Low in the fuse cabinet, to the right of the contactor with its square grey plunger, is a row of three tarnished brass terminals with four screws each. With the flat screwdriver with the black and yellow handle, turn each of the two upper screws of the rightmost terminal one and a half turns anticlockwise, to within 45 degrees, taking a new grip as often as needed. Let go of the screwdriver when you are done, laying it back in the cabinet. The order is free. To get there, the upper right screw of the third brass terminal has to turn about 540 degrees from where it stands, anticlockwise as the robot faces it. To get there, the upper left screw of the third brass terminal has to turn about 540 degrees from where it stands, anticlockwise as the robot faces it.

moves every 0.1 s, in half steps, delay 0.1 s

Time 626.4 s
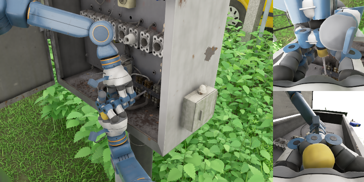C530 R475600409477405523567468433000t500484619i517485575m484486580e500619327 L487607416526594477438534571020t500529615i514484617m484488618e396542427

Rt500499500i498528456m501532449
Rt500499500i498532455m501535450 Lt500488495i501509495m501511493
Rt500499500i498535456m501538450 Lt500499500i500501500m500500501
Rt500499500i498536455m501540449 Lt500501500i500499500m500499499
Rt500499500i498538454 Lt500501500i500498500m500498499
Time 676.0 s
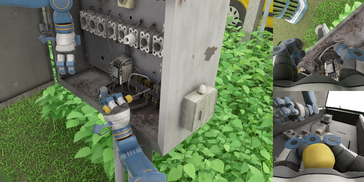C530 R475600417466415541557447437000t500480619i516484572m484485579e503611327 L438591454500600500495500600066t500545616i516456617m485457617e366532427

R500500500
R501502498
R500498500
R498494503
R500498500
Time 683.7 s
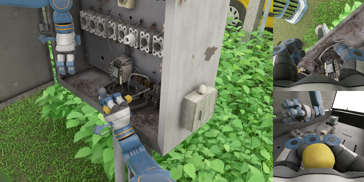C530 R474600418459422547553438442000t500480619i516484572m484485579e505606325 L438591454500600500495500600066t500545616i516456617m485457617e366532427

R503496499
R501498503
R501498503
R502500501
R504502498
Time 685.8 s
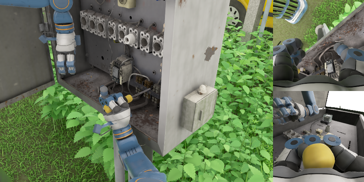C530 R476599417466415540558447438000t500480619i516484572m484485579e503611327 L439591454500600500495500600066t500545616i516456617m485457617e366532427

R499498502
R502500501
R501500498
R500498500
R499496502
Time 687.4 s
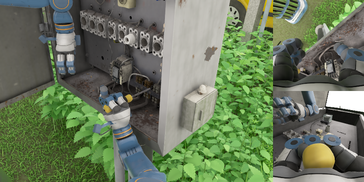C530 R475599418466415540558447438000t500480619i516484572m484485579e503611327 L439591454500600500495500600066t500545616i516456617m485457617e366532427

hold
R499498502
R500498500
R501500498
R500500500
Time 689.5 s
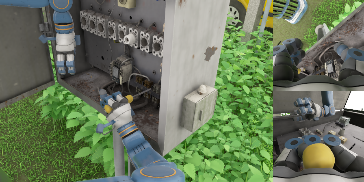C530 R474603420448439559541421454000t500480619i516484572m484485579e507596322 L438591454500600500495500600066t500545616i516456617m485457617e366532427

R495520508463500462500
R496520507463500462500
R498520503463498462500
R499520502463498462500
R501520503465500463500
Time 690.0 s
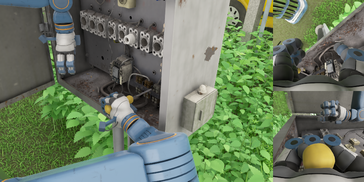C530 R472608422434482573511402485000t500480619i516484572m484485579e507573319 L438591453500600500495500600066t500545616i516456617m485457617e366532427

R502520501465500463500
R503520499463500462500
R504518498463500462500
R506518494463500462500
R509518494463498462500
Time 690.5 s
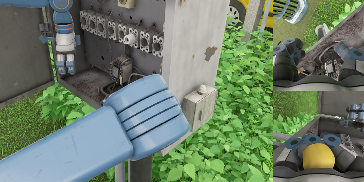C530 R473613422435524572481403515000t500480619i516484572m484485579e499551322 L438591453500600500495500600066t500545616i516456617m485457617e366532427

R509516494463500462500
R510514492463500462500
R511514490463500462500
R513512492463500462500
R512512489463500462500
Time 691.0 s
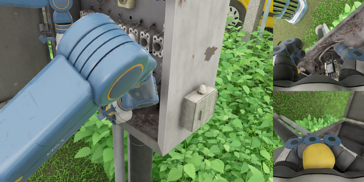C530 R475619419452570554450428548000t500480619i516484571m484485579e484534331 L438591454500600500495500600066t500545616i516456617m485457617e366532427

R515510488463500462500e420464550
R515508488463498462500
R515506488463498462500
R516504486463500462500
R516502486463500462500
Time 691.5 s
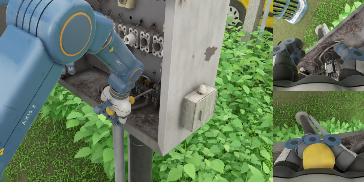C530 R478621416480595525432468566000t500480619i516484571m484485579e464526344 L438591453500600500495500600066t500545616i516456617m485457617e366532427

R516500486463498462500
R516498486463498462500
R516496486463498462500
R516494486464498460500
R516492486464498460500e430532553
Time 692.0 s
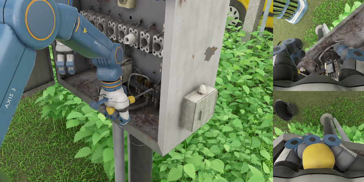C530 R482621412513599491429515569000t500480619i516484571m485485579e447528357 L438591453500600500495500600066t500545616i516456617m485457617e366532427

R515490488463498462500
R514488490465498463500
R512490493470498466500
R508490495476498475500
R506494499486498484500
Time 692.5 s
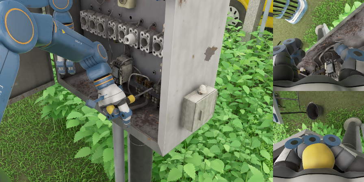C530 R486619408542582462441557557000t500480619i516484571m485485579e432537368 L438591453500600500495500600066t500545616i516456617m485457617e366532427

hold
hold
R493500496505498503500
R485502493512498510500
R479508496527498525500
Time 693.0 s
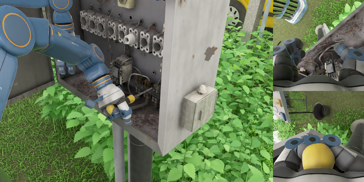C530 R486619407546578458444562554000t500480619i516484571m485485579e430539370 L439591454500600500495500600066t500545616i516456617m485457617e366532427

R473512504543498540500
R472514513558498557500
R471514522568500568500e609444406
R468502524571500570500e622466400
R466492523572500568500e629490400
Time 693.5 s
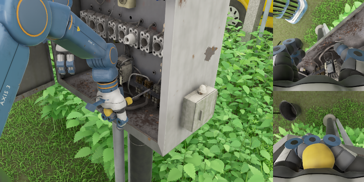C530 R480622410507600497428507569000t500480619i516484571m484485579e448525353 L439591454500600500495500600066t500545616i516456617m485457617e366532427

R473486520569500566500e627514406 L508498491498496499500
R478482519564500563500 L523500484498490496500
R479478517562500562500 L534500477494484494500
R480470513566500564500 L544500464490478493500
R482464510569500566500 L555500455488472492500
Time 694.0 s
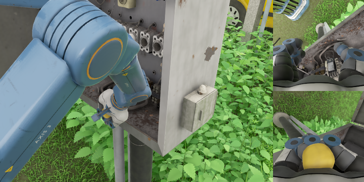C530 R472619416453571553449429549000t500480619i516484571m484485579e481531330 L443591450503600498488503599066t500545616i516456617m485457617e368532427

R488460507573500571500e604634443 L566500450487468491500
R493454503578500574500e588660459 L570500447485468490500
R500452496579502577500e568678475 L567500448485468490500
R506452487579502577500e543684492 L567500448484468492500
R512456482579502577500 L568500446483468494500
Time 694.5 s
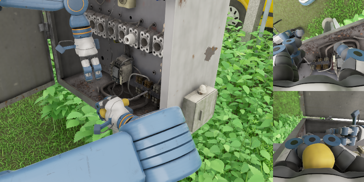C530 R469609417432495573502400495000t500480619i516484571m484485578e506567317 L459592439512599488463516592066t500545616i516456617m485457617e378534428

R517462478578502574500 L567500448483468494500
R519470474569502566500 L561500454484472495500
R516480475557500556500 L549500461486476496500
R513488480544500543500 L538500467488482497500
R510494485533502531500 L529500478492486497500
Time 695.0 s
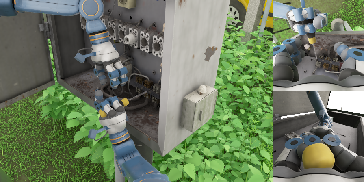C530 R473599411467413538559450437000t500480619i516484571m484485578e504610324 L478592424522595477439532572066t500545616i516456617m485457617e389537427

R505498492517502518500 L515498488496492500500
R502498497506500506500 L503498495498498499500
hold
hold
L506526494t500497500i499503500m500503500
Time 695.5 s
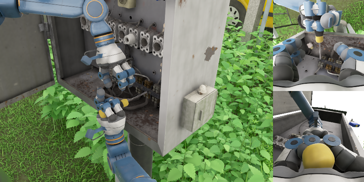C530 R474598409481405524565469430000t500480619i516484571m484485578e500618328 L482592421525593475434536567066t500545616i516456617m485457617e391538426

L512554489t500495500i499505500m500505500
L514562485
L513554487t500495500i500505500m500505500e517526511
L509536489t500495500i500505500m500505500
L504522493t500495500i500505500m500505500
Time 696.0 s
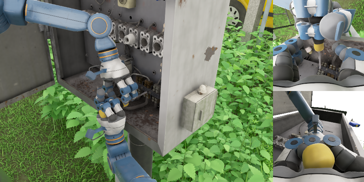C530 R474599409481405524565469430000t500480619i516484571m484485578e500618328 L485604418525594475435535567058t500541616i515460617m485461618e395542428

L503510495t500495500i500505500m500505500
L502504497t500494500i500505500m500505500
Lt500494500i500505500m500505500
Lt500494500i500505500m500505500
Lt500494500i500505500m500505500
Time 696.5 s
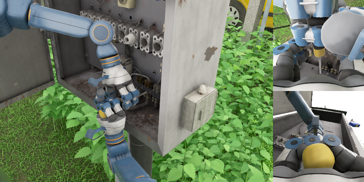C530 R474598409481405524565469430000t500480619i516484571m484485578e500618328 L486607417525593475435536567044t500533616i515467617m485468618e396544429

Lt500494500i500505500m500505500
Lt500494500i500505500m500506500
Lt500494500i500505500m500506500
Lt500494500i500505500m500506500
L498500499t500499500i500505500m500506500
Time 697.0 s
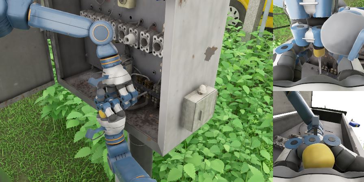C530 R474598409481405524565469430000t500480619i516484571m484485578e500618328 L486607417525593475435536567029t500525616i515473617m485475618e396544429

Li500505500m500506499
Lt500499499i500501500m500501499
Lt500488494i500506497m500507496
Lt500480489i500512494m500513493
Rt500497501i498512468m501514457 Lt500476484i500518490m500519489
Rt500485504i499502491m500501480
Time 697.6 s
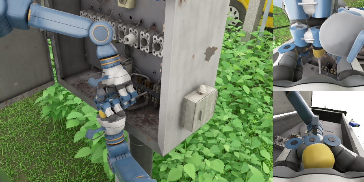C530 R474598409481405524565469430000t500480619i516484571m484485578e500618328 L486607417525593475435536567021t500522616i515477617m484479617e396544429

Rt500467503i500509524m500506514 Lt500478485m501519489
Rt500455497i500541547m501536539 Lt500479486
Rt500462494i499583541m501578537
Rt500474493m501573527
Ri499559504
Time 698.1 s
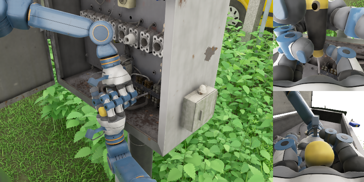C530 R474599409481405525565469430065t500437620i516526621m484523621e500618328 L486607417525593475435536567020t500520614i515477617m484478618e396544429

Ri500530494m501534494 Lt500481488i500519489m501520487
hold
R502514497m500511496
R508540488
R511568479 L500498500499492502500
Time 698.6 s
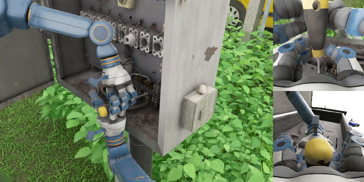C530 R474600409481405524565469430115t500428616i515569618m485569618e500618328 L486607417525593475435536567020t500520614i516477617m485478618e396544429

R512592470e476556485 L500498500500480504500
R507598464e471564479 L500498500501462510500
R500592460 L498498499502442516500
R494576458 L503498499501426520500
R486558460 L510498507499414523500t500482489i499519489m500521487
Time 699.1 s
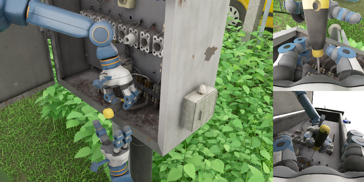C530 R477625400481405525565469430115t500428616i515570618m485571617e494632323 L486608417523596484412528539020t500519614i516477617m485478618e397540425

R484538466 L520504513501406524500
R486520477 L532512521501402524500
R492508487 L539524528501406524500
L543538533502416523500e583558475
R500500500 L543552530501434517500
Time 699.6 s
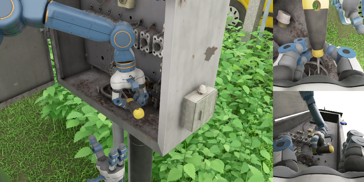C530 R473633393481405525565469430115t500428616i515570618m485571617e492637319 L494611423508600498410506456020t500520614i515477617m485478618e412539414

R500500500 L536564526501454510500
L524562518501474506500
L513556509501490503500
L505542503
L499526502
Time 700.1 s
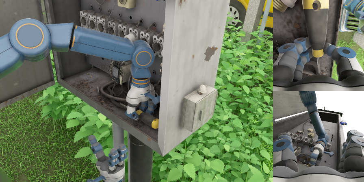C530 R474633393481405524565469430115t500428616i515570618m485571617e491637319 L501628428499600499428499431020t500520614i515477617m485478618e427556411

L500512500
L498508499
hold
L500500500t500483490i499520488
hold
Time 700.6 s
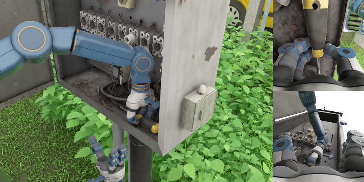C530 R474633393481405524565469430115t500428616i515570618m485571617e491637319 L501631428500600500428500431020t500520614i515477617m484478618e428558412

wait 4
L498498499
hold
hold
hold
Lt500491496i499511495m500512495
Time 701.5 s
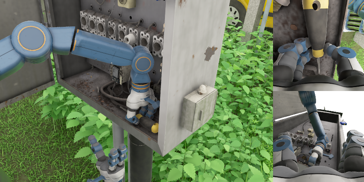C530 R474633393481405524565469430115t500428616i515570618m485571617e491637319 L501631428500600500427500431020t500520614i515477617m484478618e428558412

Lt500499500i500501500m500501500
Lt500501500i500499500m500499500
Lt500501499i500499499m500499499
Lt500502499i500499499m500498499
Lt500502499i500498499m500498499
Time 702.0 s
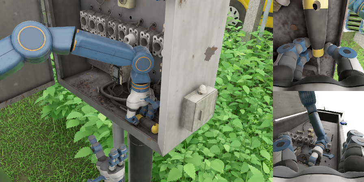C530 R474633393481405524565469430115t500428616i515570618m485571617e491637319 L501631428500600500427500431024t500522615i515475618m484476618e428558412

Lt500508500i500494499m500493499
Lt500508501i500495500m500495500
Li500497500
hold
Lt500502501
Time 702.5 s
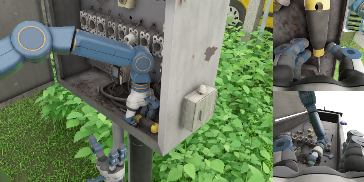C530 R474633393481405524565469430115t500428616i515570618m485571617e491637319 L501631428500600500427500431036t500530615i515470617m484471617e428558412

hold
Lt500502501
hold
L499494497
L499484497t500502501
L497464498
L495444497t500500499
